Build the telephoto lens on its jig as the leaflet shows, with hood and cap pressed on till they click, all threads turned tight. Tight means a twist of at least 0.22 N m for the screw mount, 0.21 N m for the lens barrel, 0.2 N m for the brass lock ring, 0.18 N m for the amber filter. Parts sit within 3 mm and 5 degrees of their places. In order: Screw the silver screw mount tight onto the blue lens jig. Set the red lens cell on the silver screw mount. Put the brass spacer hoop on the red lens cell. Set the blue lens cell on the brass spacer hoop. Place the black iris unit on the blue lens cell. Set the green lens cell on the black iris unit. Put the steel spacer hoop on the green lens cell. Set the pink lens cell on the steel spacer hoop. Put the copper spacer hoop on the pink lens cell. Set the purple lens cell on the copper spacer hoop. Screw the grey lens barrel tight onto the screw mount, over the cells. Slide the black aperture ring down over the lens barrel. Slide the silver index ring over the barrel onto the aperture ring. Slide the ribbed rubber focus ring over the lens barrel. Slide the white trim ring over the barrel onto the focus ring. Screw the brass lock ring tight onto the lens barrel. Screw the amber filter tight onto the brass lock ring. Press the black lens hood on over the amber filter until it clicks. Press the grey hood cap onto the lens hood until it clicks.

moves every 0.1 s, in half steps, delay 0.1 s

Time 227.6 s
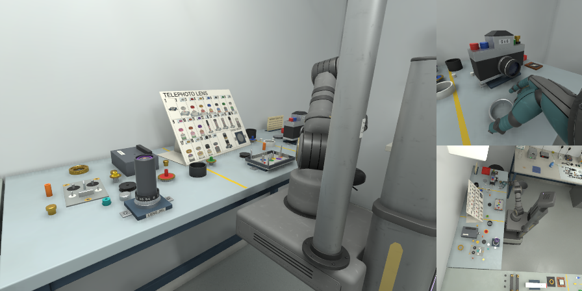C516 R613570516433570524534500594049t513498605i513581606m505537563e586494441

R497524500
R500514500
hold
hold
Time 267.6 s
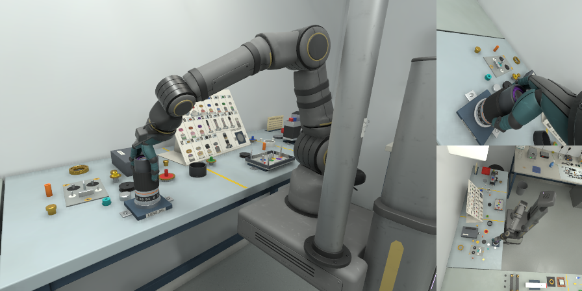C516 R458554384500600502423499564055t513505604i520573605m506573605e550481395

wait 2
Rt500502500i500499500m500499500
Rt501500500i500499500m500499500
Rt500499500i500501500m500501500
Rt500498500i500502500m500502500
Rt500497500i500503500m500503500
Rt500497500i500503500m500503500
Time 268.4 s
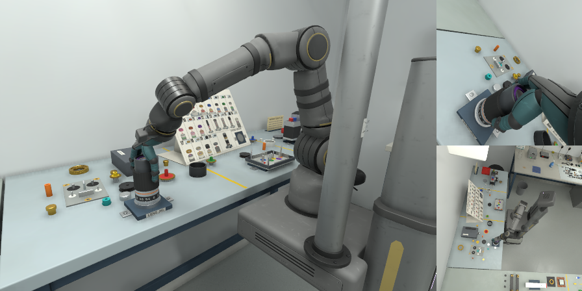C516 R459554384500600502423499564058t513504604i520574605m506574605e550481395

Rt500492500i500508500m500508500
Rm500506500
Rt500496500
Ri500501500
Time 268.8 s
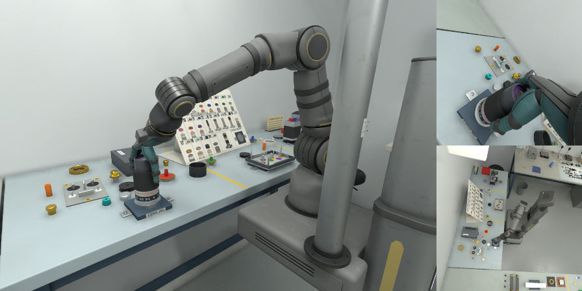C516 R459554384500600502423499564073t513496604i520582605m506582605e550481395

R500488503
R500468503
R500446503
R500432503
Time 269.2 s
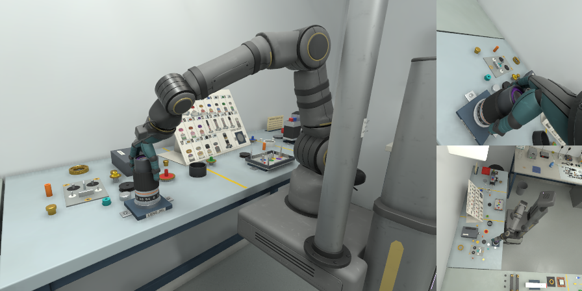C516 R458550384500600502423499564073t513496604i520582605m506582605e551481396

R501426516500504500500
R501428540500510500500
R502434574500516500500
R503448605500522500500
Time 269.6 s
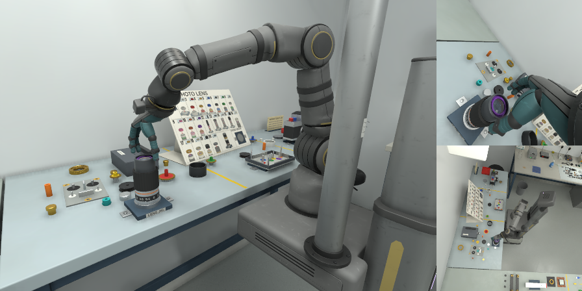C516 R458540387500600502425499567073t513496604i520582605m506582605e553480397

R507460626500528500500
R510466636500530500500
R515468638500530500500
R519470640500530500500
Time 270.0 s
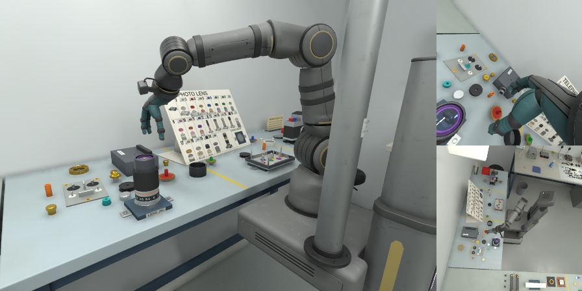C516 R460532410501600501438499578073t513496604i520582605m506582605e556479400

R522470640500528500500
R524472640500528500500
R529472639500526500500
R535474636500526500500
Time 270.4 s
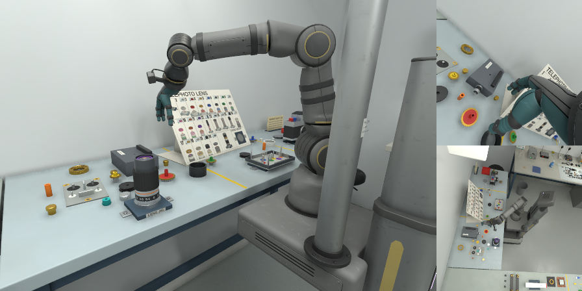C516 R463528430501600501450500587073t513496604i520582605m506582605e556479402

R542476635500524500500
R547476633500522500500
R555478631500520500500
R560480629501520501500
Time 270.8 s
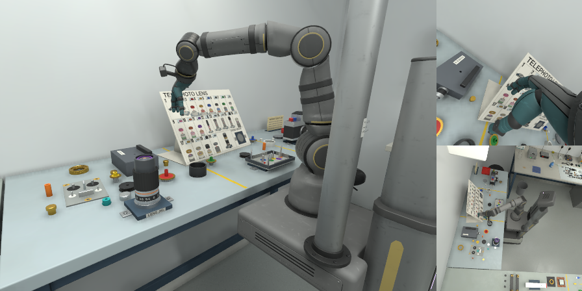C516 R470524453501600500462500593073t513496604i520582605m506582605e557479405

R568486625501518501500
R575488621500516500500
R581494616500512500500
R588500612500510500500
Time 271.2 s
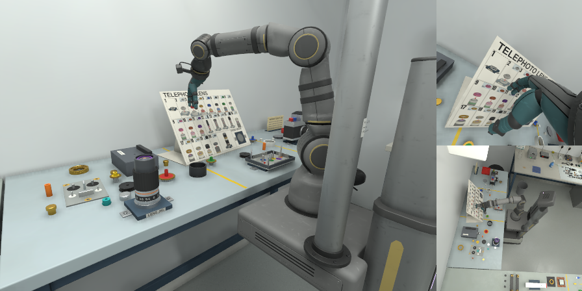C516 R481521473501600500472500596073t513496604i520582605m506582605e557479408

R594506606500508500500
R598512602500506500500
R603518598
R604524594
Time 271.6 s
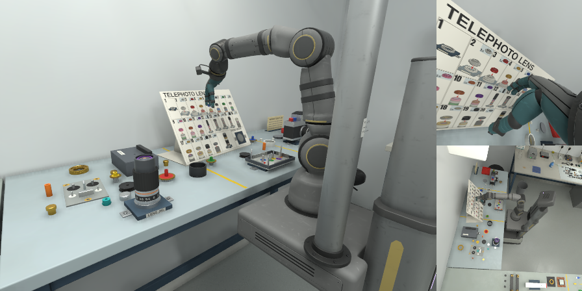C516 R498523493501600500476501597073t513496604i520582605m506582605e560479410

R608530589
R608536583
R611544578
R613548573501498501500
